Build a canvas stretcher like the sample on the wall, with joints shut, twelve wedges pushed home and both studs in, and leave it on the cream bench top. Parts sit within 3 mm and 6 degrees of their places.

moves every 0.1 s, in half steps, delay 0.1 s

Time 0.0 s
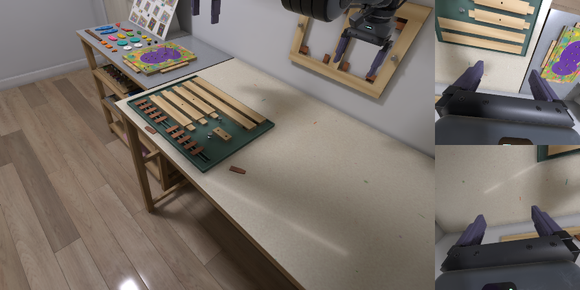C544 R602579419500600500432500573094e538516356 L491573487500600500432500573094e428525422

hold
B499504503
B497516511
B494530522
B491543531
B489551536
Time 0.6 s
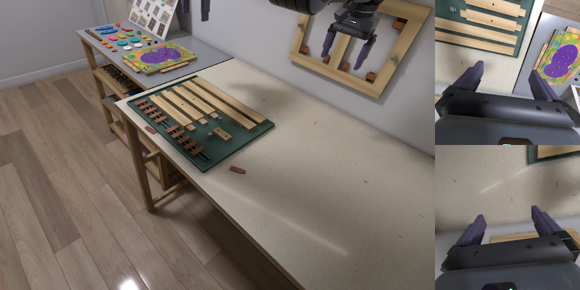C544 R593578431500600500428500570094e533516363 L478573494500600500428500570094e421525425

B488555539
B489553538
B490547534
B492537527
B495524518
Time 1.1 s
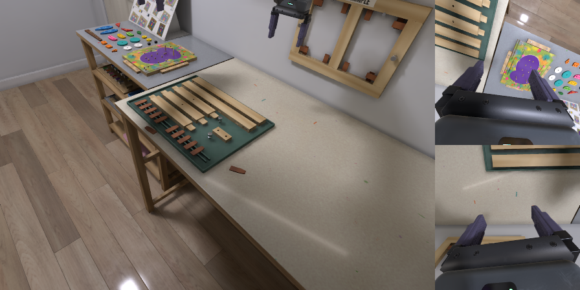C544 R560579463500600500420500560094e508516389 L439572510500600500420500560094e388525435

B498509507
hold
hold
hold
hold
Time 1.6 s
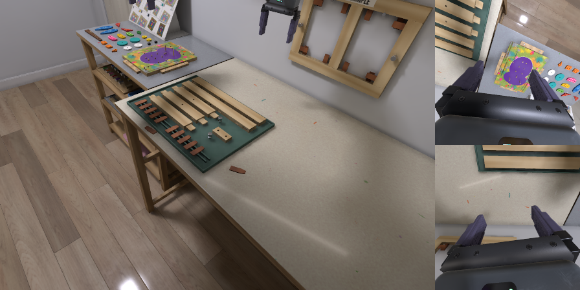C544 R553578469500600500418500558094e502516394 L430573512500600500418500558094e381525436

hold
hold
R496500499500496500500 L495504493
R490500497500492500460 L488512483
R475498495500480500460 L473526461
R463496493500470500460 L461538444
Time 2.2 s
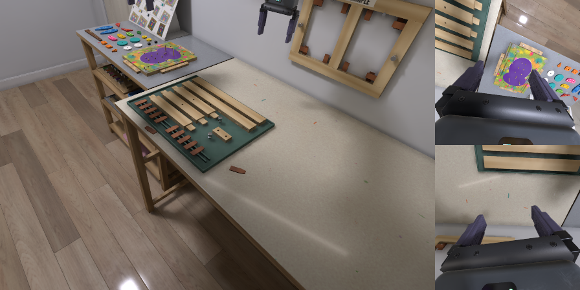C544 R551579469500600500417500555094e502516393 L428574511500600500418500557094e380525434

R454498490500464500500 L451548431
R454498490500462500500 L451548428
R454498490500462500462 L450548426
R452498490500462500500 L449550428
R452498490500464502500 L449550428
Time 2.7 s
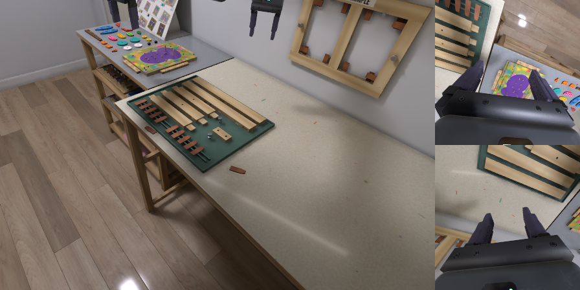C544 R540578466501600500403500524054e495520387 L415586492500600500418500557094e370523415

R452498490500464502500 L451550428
R452498490500462500500 L451548428
R452498490500462500500 L449548428
R454496490498462500500 L451550428
R454496490498462500500 L451550428
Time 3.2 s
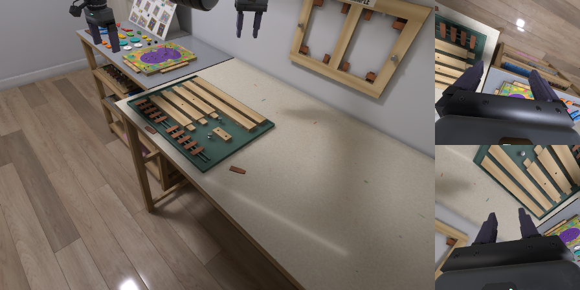C544 R526577464500600501401500488045e489522381 L401600472500600500418500558094e363515396

R455498492500462500500 L449548428
R454498490500462500500 L449548428
R452498490500462502500 L450550426
R454498490500462502500 L451552428
R455498492500464500500 L454546435
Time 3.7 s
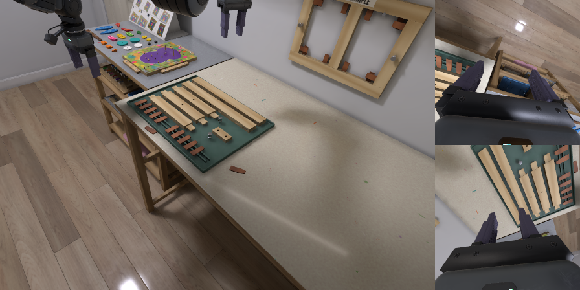C544 R513576461500600500412500452045e483524377 L387614452500600500418500558094e360506384

R459496493500468500500 L463536446
R473498495500478500500 L478522466
R485500496500488500500 L490510485
hold
hold
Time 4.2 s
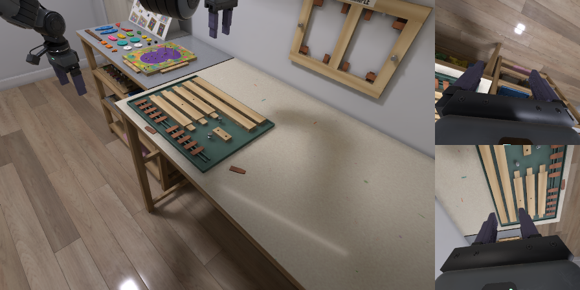C544 R504576459500600500427500432045e480524373 L379622440500600500418500558094e358503380

L500500500
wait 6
R500502500 L500502500
R500510500e500510502 L500510500e504510500
R500520500e498522502 L500520500e504520498
R500528500e498532500 L500530500e500530498
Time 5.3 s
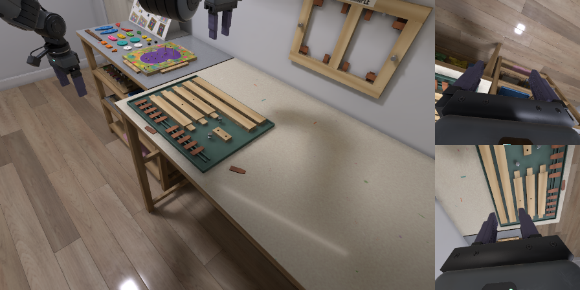C544 R504577459500600500427500432045e480525374 L379624440500600500418500557094e358504380

R500538500e500538500 L498538500e500538500
R500548500e502542500 L500546500e500544502
R502554500e506542499 L502554500e501548506
R500548500e504540498 L500548500e500544504
R500540500e500540500 L500540500e500540500
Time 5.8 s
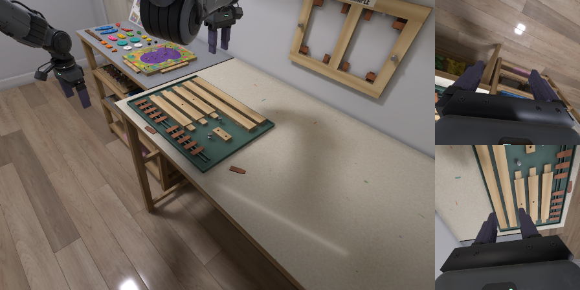C544 R504590459500600500427500432045e480535374 L379637440500600500418500558094e358515381

R500538500e498540500 L500538500e500540498
R500540500e500540500 L500540500e500540500
R500538500e500540500 L500538500e500538500
R500540500e500540500 L500540500e500540500
R500538500e498540500 L500538500e500540498
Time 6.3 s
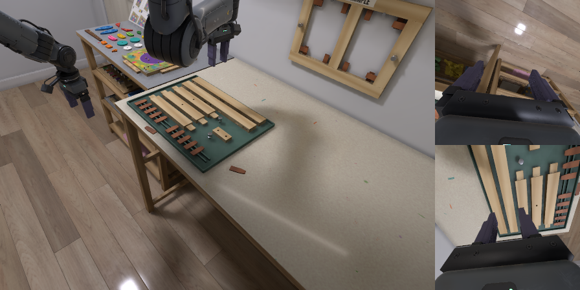C544 R504601459500600500427500432045e480547373 L379648440500600500418500557094e358526381

R500538500e500540500 L500540500e500540500
R498538500e500540500 L500538500e500538500
R500540500e500540500 L500538500e500538500
R500540500e500540500 L500540500e500540500
R500538500e500540500 L500540500e500540500
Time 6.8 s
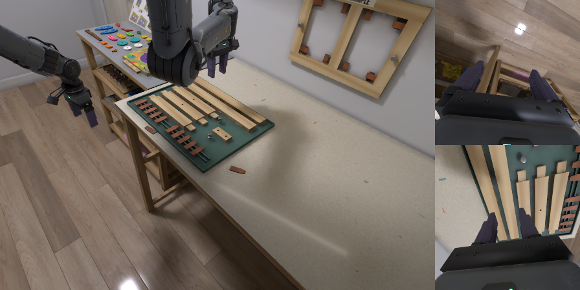C544 R504612459500600500427500432045e480558373 L379659440500600500418500558094e358537381

R500540500e500540500 L500540500e500540500
R500540500e500540500 L500540500e500540500
R500538500e498540500 L500538500e500538498
R500538500e498540500 L500538500e500538498
R500538500e500540500 L500538500e500538498
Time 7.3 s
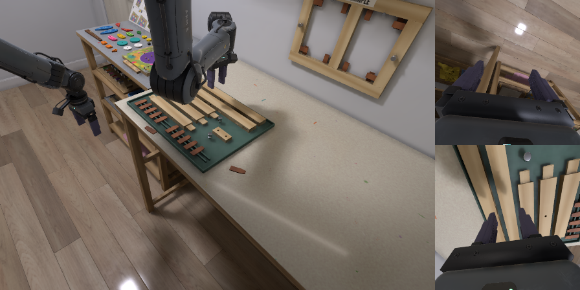C544 R504623459500600500427500432045e480569373 L379670440500600500418500558094e358549381

R500532500e498540500 L500532500e500536496
R500524500e494534503 L500522500e499530494
R500514500e496520502 L500514500e500516496
Re500506500
L500502500
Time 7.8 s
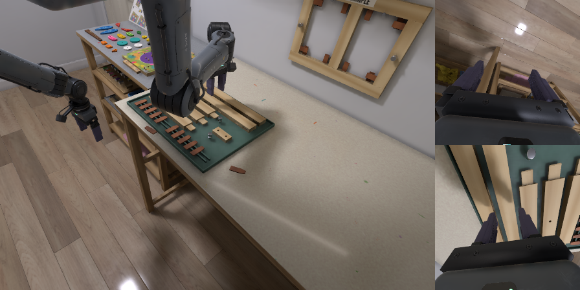C544 R504629459500600500427500432045e479578374 L378676440500600500418500557094e358557380

hold
hold
R502506500500498500500
R504514500 L500500500
R504532500
R502548500
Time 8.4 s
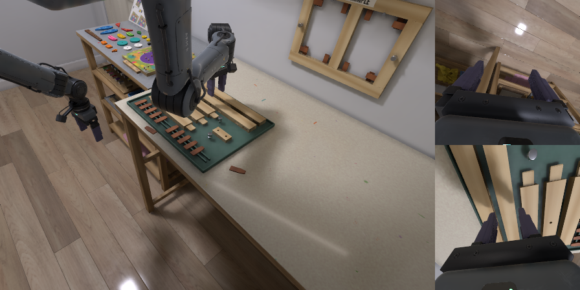C544 R505631459500600500428500431045e480578374 L378676440500600500418500557094e358557380

R500554500
R500552500
R500536500
R500520500
hold
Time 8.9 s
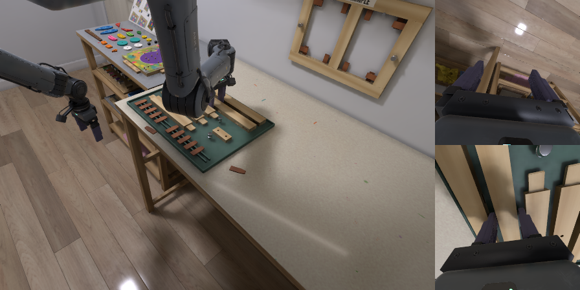C544 R505644459500600500428500431045e486578373 L378676440500600500418500558094e358557380

R500502500
R500500500500500500483
hold
R500500500
hold
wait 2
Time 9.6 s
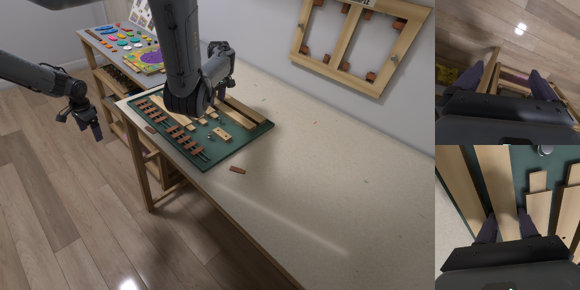C544 R505645459500600500428500431040e486578373 L378676440500600500418500558094e358557380

hold
hold
R500490500
R500478500
R504460498
R509448491500504500500
